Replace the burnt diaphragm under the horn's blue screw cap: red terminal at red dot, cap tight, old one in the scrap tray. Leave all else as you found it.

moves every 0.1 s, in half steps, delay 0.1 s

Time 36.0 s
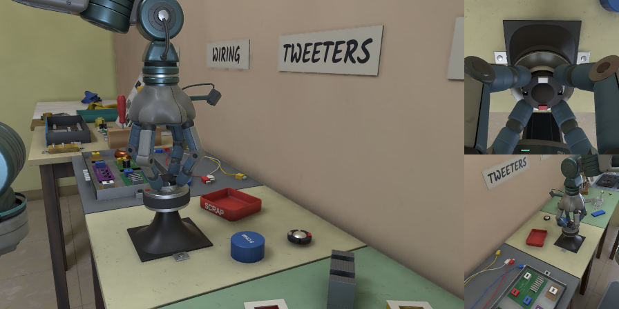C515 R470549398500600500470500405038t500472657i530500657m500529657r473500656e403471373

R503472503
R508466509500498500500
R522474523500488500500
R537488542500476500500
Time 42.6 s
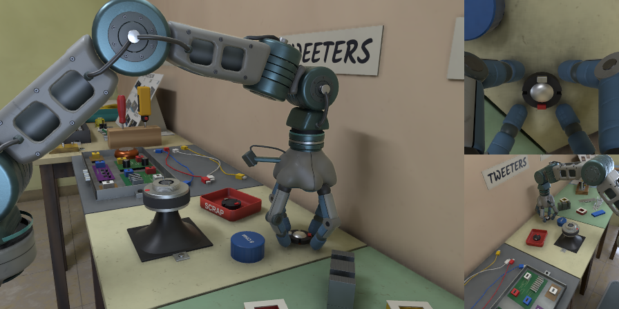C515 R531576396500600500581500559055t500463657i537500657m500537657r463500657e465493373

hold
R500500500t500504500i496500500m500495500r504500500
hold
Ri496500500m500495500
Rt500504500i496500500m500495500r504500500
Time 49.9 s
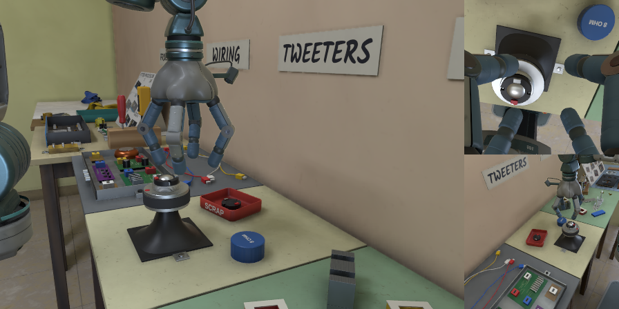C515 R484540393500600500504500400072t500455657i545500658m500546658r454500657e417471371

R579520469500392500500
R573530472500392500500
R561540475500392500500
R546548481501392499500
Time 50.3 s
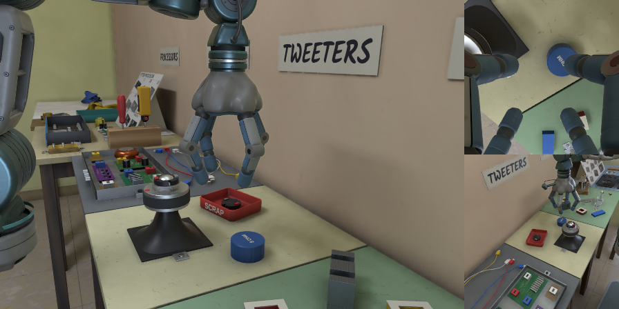C515 R501546387499600500574500432072t500455657i545500658m500546658r454500657e433473368

R531552489501390499500
R519552493500390497500
R507548496499392499500
R501540499500394500500
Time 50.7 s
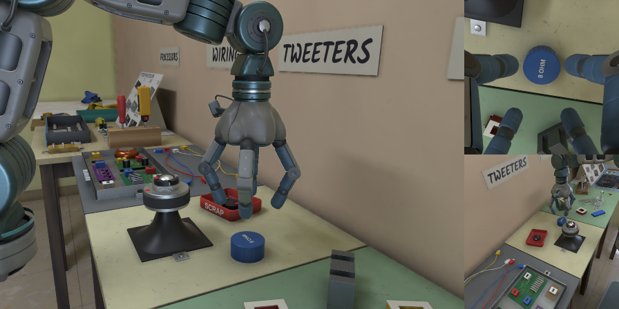C515 R507557385500600500600500507072t500455657i545500658m500546658r454500657e439475365

R500534500500398500500
R500528500500412500500
R500520500500436500500
R500512500500462500500
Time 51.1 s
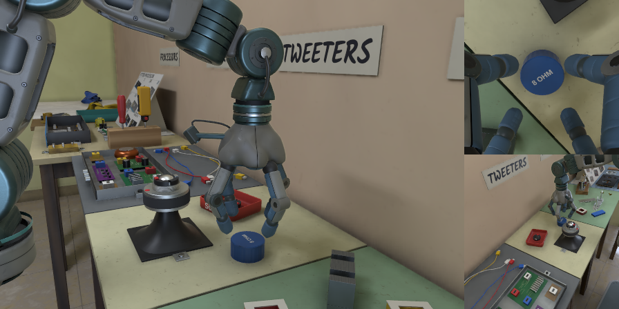C515 R507564385500600500572500570072t500455657i545500658m500546658r454500657e442476363

hold
hold
hold
R500514500
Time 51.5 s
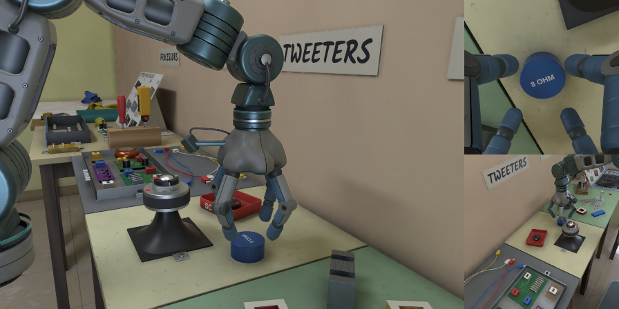C515 R507565384500600500564501577072t500455657i545500658m500546658r454500657e442476363

R499528501
R499538501
R499538501
R500532500
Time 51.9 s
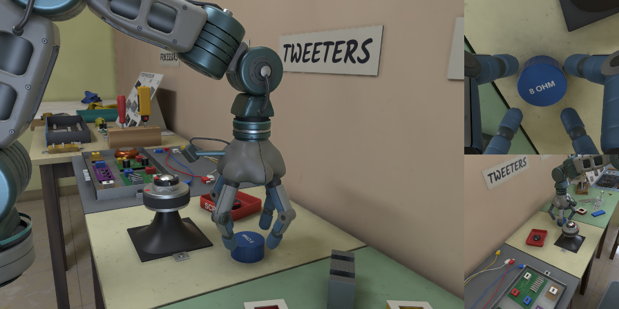C515 R506571385499600500564501577072t500455657i545500658m500546658r454500657e444477363

R500524500
hold
R499502499
hold
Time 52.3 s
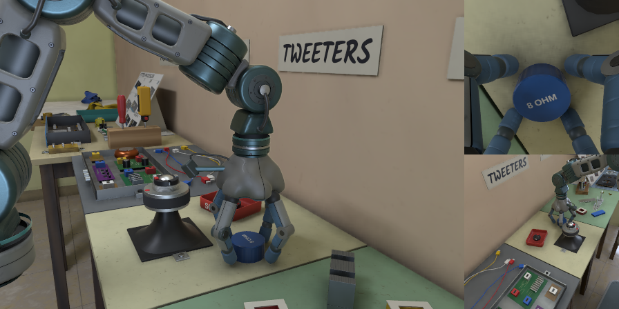C515 R506575385499600500564501577072t500455657i545500658m500546658r454500657e446477364

R500500500
Rt500504500i495500500m500495500r505500500
hold
Rt500504500i495500500m500495500r505500500
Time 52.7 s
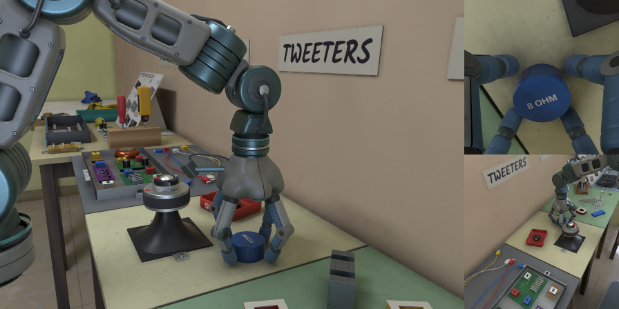C515 R506575385500600500564500577066t500457657i542500658m500543658r457500657e446477364

Rt500504500i495500500m500495500r505500500
Rt500504500i495500500m500495500r505500500
Rt500504500i495500500m500495500r505500500
Rt500504500i495500500m500495500r505500500
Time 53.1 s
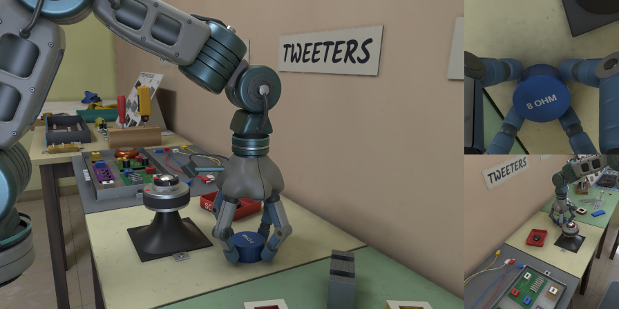C515 R506575385500600500564500577056t500462657i537500658m500538658r462500658e446477364

Rt500504500i499500500m500499500r501500500
Rt500509497i484500494m500485495r515500495
Rt500519492i469500486m500469486r531500486
Rt500526488i458500477m500458477r542500477
hold
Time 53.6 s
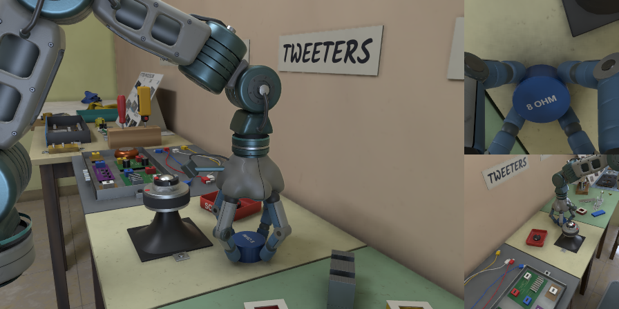C515 R506575385500600500564500577051t500465656i535500657m500536657r464500657e446477364

hold
R500488500
R500474500500498500500
R500456500501486499500
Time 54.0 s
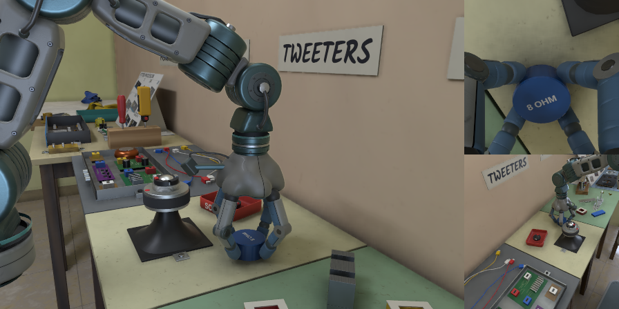C515 R506572385500600500563500577051t500465656i535500657m500535657r465500657e445477363

R500442500500472500500
R499426499500444500500
R496414501500418500500
R483410505500402500500
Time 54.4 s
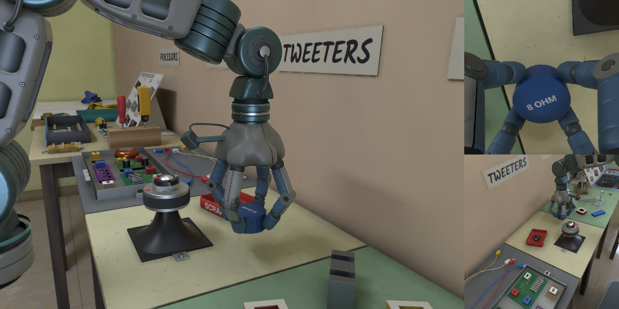C515 R506557385500600500529500596051t500465656i535500657m500535657r465500657e440475360

R466416513499394501500
R446430521499390501500
R431446527500390500500
R421466531500390500500
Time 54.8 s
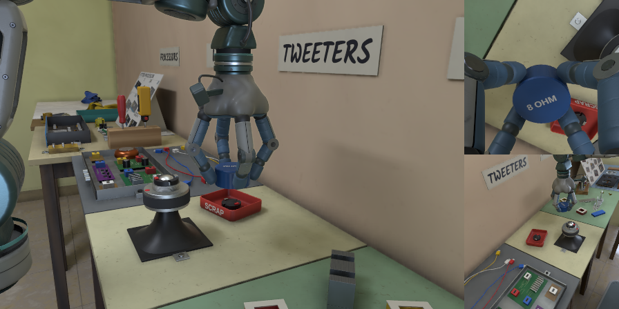C515 R495542389500600500451500587051t500465656i535500657m500535657r465500657e431472355

R421480531499392501500
R426488529499392501500
R431492527500390500500
R439496523500392500500
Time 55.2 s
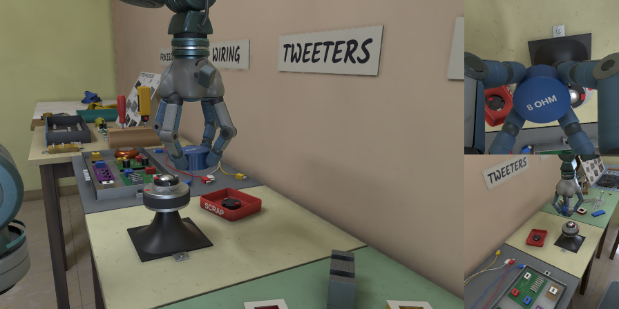C515 R479538395501600500403501524051t500465656i535500657m500535657r465500657e422471350

R447504520499396501500
R464518515499412501500
R479528509501432501500
R490532504501460501500
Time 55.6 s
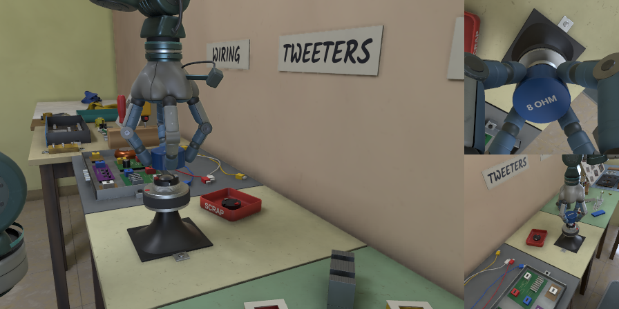C515 R470542398500600500409500459051t500465656i535500657m500535657r465500657e420471346

R496528501500484500500
R500522500
R501514499
R501508499
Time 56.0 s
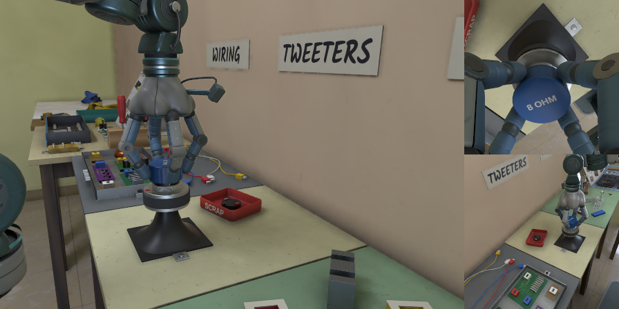C515 R470547398500600500412500453051t500465656i535500657m500535657r465500657e420471346

R500502500
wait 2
R500500500
R500504500
R500506500i460501477r540501478
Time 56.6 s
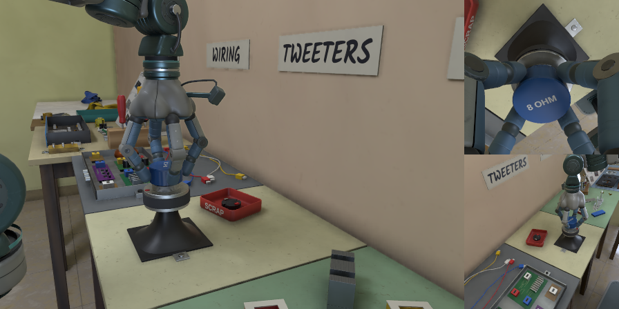C515 R470547398500600500412500453051t500465656i535500657m500535657r465500657e420471347

R500508500i460501478r540501478
R500510500
R500512500i460501478r540501478
R500510500i460501478r540501478
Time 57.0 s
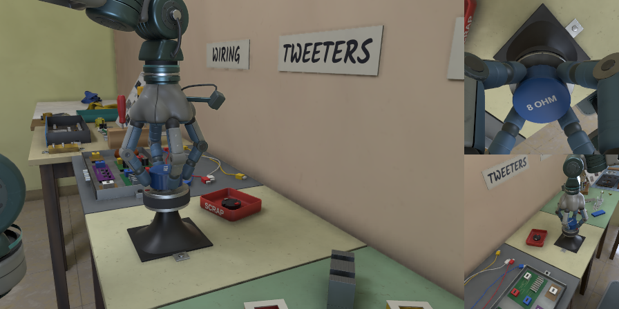C515 R470549398500600500412500453051t500465656i535500657m500535657r465500657e421471347

R500500500i460501478r540501479
Ri460501478r540501478
Ri460501478r540501478
Ri460501478r540501478
Ri460501478r540501478
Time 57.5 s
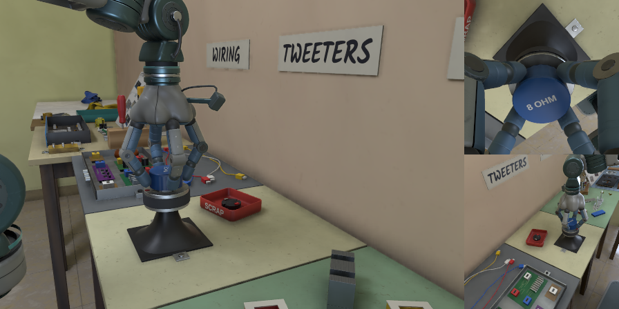C515 R470549398500600500412500453051t500465656i535500657m500535657r465500657e421471347

Ri460501478r540501478
Ri460501478r540501478
R500502500500502500500i460502478r540502478
R500502500500508500500i460502478r540502478
R500502500500532500500i460502478r540502478
R500502500501562499500i460502478r540502478
R500502500501588499500i460502478r540502478
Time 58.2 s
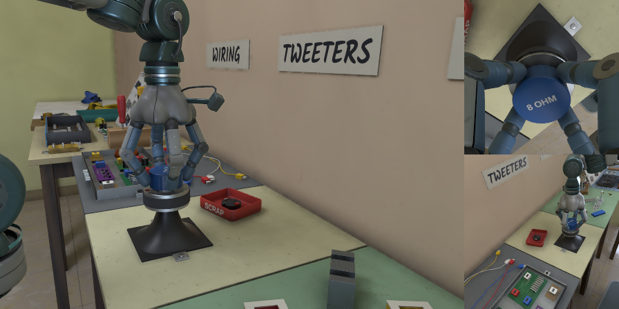C515 R470549398500600500405500468051t500465656i535500657m500535657r465500657e420471347

R500502500500606500500i460502478r540502478
R500502500500614500500i460502478r540502478
R500502500500616500500i460502478r540502478
R500502500500616500500i460502478r540502478
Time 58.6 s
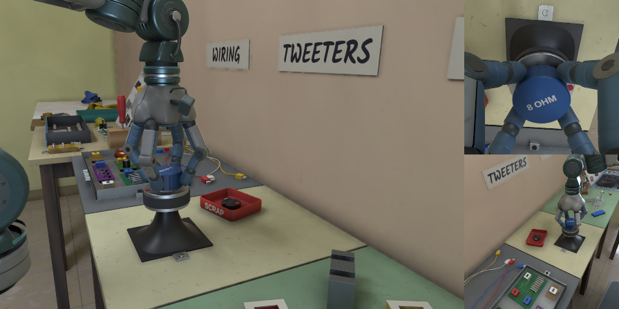C515 R470549398500600500410500543051t500465656i535500657m500535657r465500657e418471350

R500502500500614500500i460502478r540502478
R500502500500614500500i460502478r540502479
R501502501500616500500i460502478r540502479
R500502500500616500500i460502478r540502479
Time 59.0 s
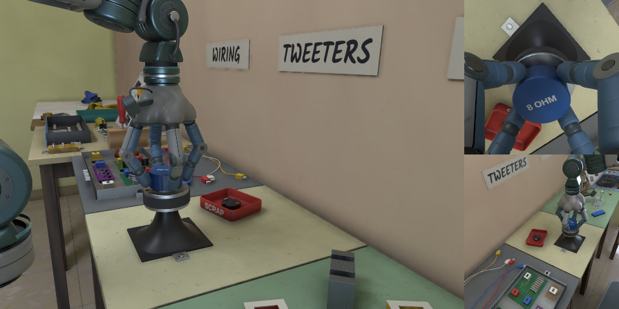C515 R470549398500600500473500596051t500465656i535500657m500535657r465500657e415471353

R500502500500614500500i460502478r540502479
R500502500500614500500i460502478r540502478
R500502500500616500500i460502478r540502478
R500502500500616500500i460502478r540502478
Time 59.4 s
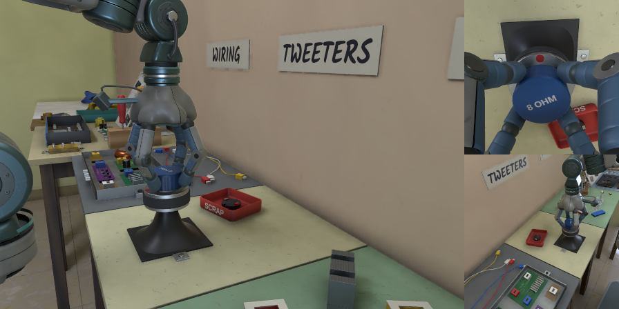C515 R470549398500600500554500584051t500465656i535500657m500535657r465500657e412471357

R500502500500614500500i460502478r540502478
R500502500500614500500i460502478r540502479
R500502500501616501500i460502478r540502479
R500502500501616501500i460502478r540502479
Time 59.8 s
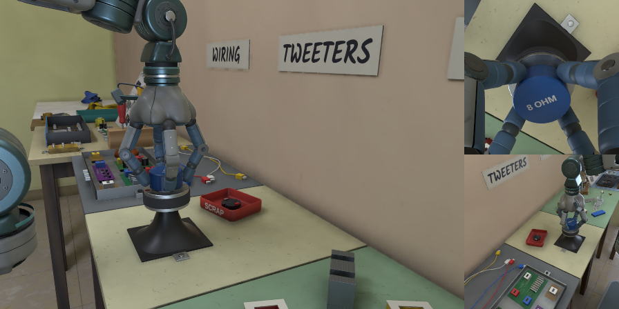C515 R470549398500600500599500514051t500465656i535500657m500535657r465500657e409471362

R500502500500614500500i460502478r540502479
R500502500500614500500i460502478r540502479
R500502500500614500500i460502478r540502478
R500502500500616500500i460502478r540502479
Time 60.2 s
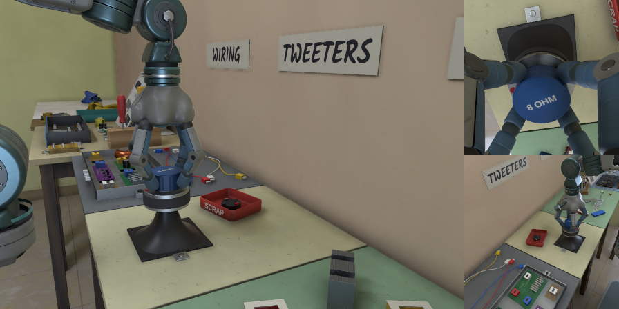C515 R470549398500600500576500435051t500465656i535500657m500535657r465500657e406471367

R500502500500616500500i460502478r540502479
R500502500501614499500i460502478r540502478
R500502500501614499500i460502478r540502478
R500502500500614500500i460502478r540502478
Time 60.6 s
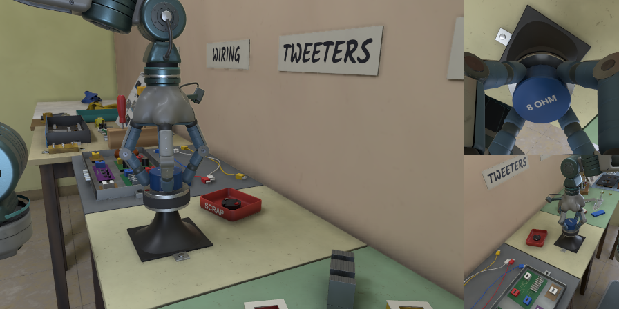C515 R470549398500600500502500400051t500465656i535500657m500535657r465500657e404471372

R500502500500614500500i460502478r540502479
R500502500500604500500i460502478r540502479
R500502500501590499500i460502478r540502478
R500502500501568499500i460502478r540502478
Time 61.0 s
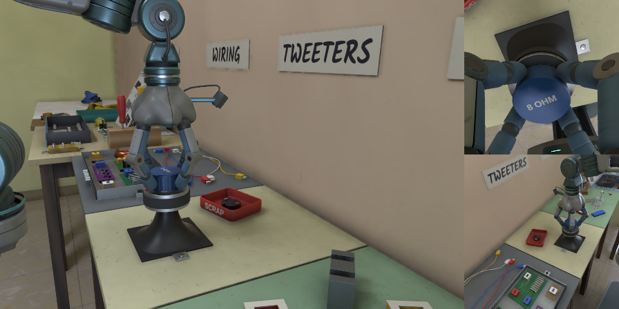C515 R470550398500600500430500429051t500465656i535500657m500535657r465500657e403471376

R500502500500546500500i460502478r540502478
R500502500500524500500i460502478r540502479
Ri460502478r540502478
Ri460502478r540502478
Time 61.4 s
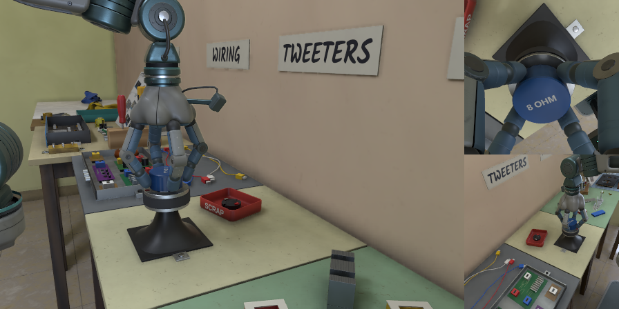C515 R470550398500600500412500453051t500465656i535500657m500535657r465500657e402471377

Ri460503478r540503478
Rt500521491i465502482m500465482r535502482
Rt500509497i484501494m500484494r515501494
R499500501500498500500t500499500i501500500m500501500r499500500
R499498501500496500500t500497500i503500500m500503500r497500500
R499498501500494500500t500496500i504500500m500504500r496500500
R499498501500470500500t500494500i506500500m500506500r494500500
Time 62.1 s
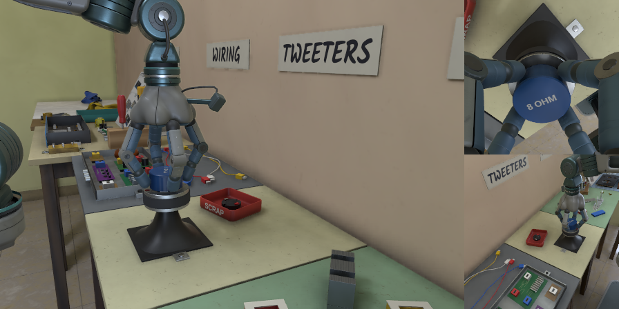C515 R470549398500600500413500451057t500462656i538500657m500538657r462500657e402471377

R500498500500438500500t500494501i506500500
R501500499500412500500t500497501
R500500500500394500500i502500500
R500500500500386500500
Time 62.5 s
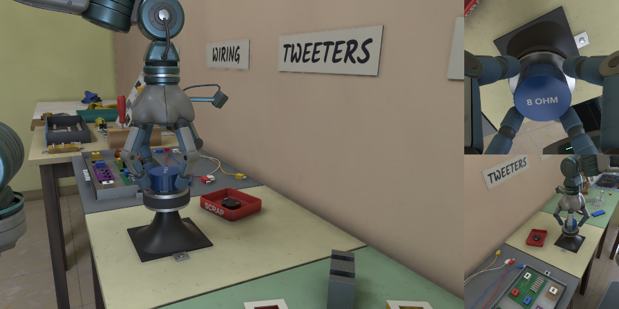C515 R470549398500600500447500415067t500457657i544500657m500543657r457500657e403471374

R500500500500384500500i499500500
R501500499500384500500
R501500499500384500500
R500500500500384500500
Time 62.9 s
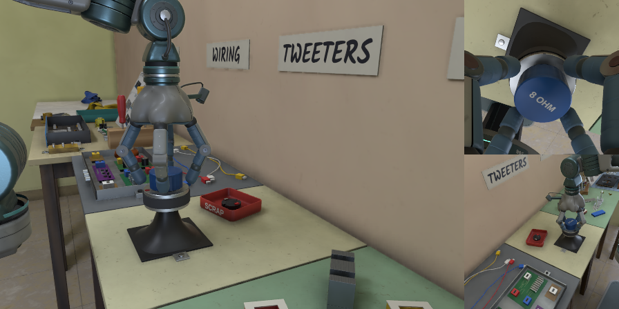C515 R470549398500600500530500405067t500457657i543500657m500543657r457500657e405471370

R500500500500384500500
R500500500500384500500
R500500500500384500500
R500500500500384500500
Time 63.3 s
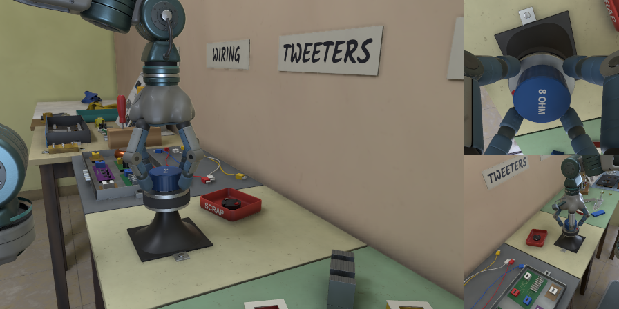C515 R470549398500600500592500462067t500457657i543500657m500543657r457500657e407471365

R500500500499384501500
R501500499499384501500
R500500500500384500500
R500500500500384500500
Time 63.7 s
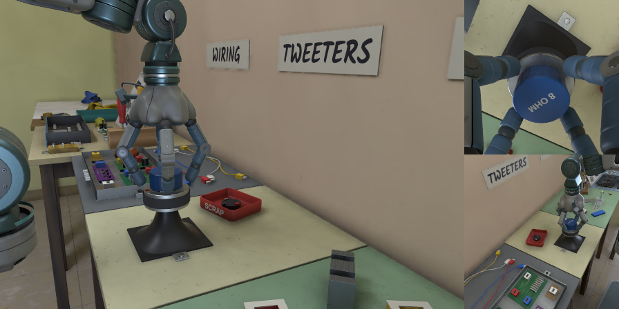C515 R470549398500600500589500546067t500457657i543500657m500543657r457500657e410471360

R500500500500384500500
R500500500500384500500
R500500500500384500500
R500500500500384500500
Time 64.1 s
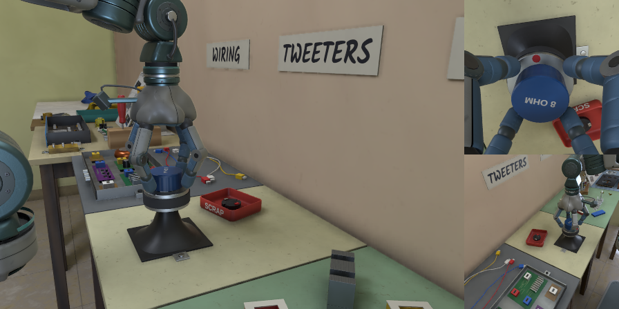C515 R470549398500600500523500597067t500457657i543500657m500543657r457500657e413471355

R501500499500384500500
R499500499500384500500
R500500500499384499500
R500498500499384499500
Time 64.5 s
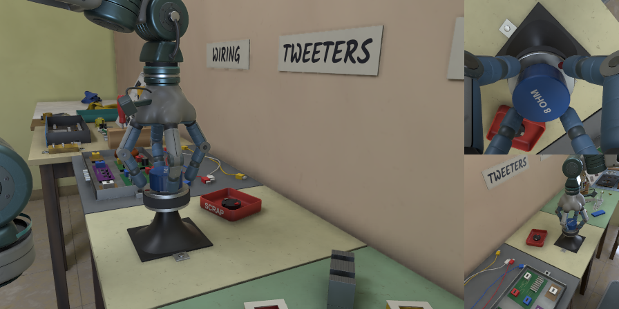C515 R470549398500600500440500580067t500457657i543500657m500543657r457500657e417471351

R500498500500384500500
R500500500500384500500
R500500500500386500500
R500500500500396500500
